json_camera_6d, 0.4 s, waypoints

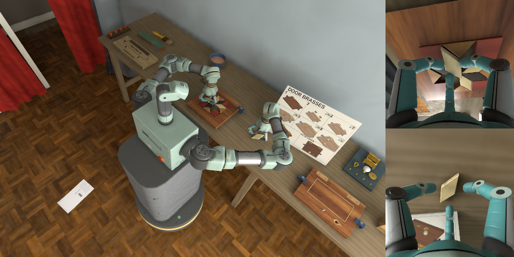R 405 36 1384, -4 56 83, -25 -81 54, 57, tips 0 -37 139, 32 18 138, -31 18 138. L 106 -184 1499, -4 56 82, 39 -75 53, 30, tips 0 29 132, 17 -10 133, -17 -10 133. Base. Camera 1995, 4 -56 -83
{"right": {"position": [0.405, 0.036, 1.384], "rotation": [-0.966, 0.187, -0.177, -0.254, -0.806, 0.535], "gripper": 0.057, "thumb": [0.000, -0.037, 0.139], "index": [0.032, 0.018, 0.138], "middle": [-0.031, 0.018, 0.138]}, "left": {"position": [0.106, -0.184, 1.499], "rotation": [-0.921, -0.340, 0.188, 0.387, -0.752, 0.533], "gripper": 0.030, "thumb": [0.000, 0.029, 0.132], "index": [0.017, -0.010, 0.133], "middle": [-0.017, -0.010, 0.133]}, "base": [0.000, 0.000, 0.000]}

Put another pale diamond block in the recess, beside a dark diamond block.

{"right": {"position": [0.404, 0.035, 1.384], "rotation": [-0.966, 0.187, -0.178, -0.254, -0.806, 0.535], "gripper": 0.058, "thumb": [0.000, -0.038, 0.139], "index": [0.031, 0.018, 0.138], "middle": [-0.032, 0.018, 0.138]}, "left": {"position": [0.106, -0.182, 1.503], "rotation": [-0.915, -0.344, 0.210, 0.402, -0.744, 0.533], "gripper": 0.015, "thumb": [0.000, 0.019, 0.127], "index": [0.014, -0.003, 0.130], "middle": [-0.014, -0.003, 0.129]}, "base": [0.000, 0.000, 0.000]}
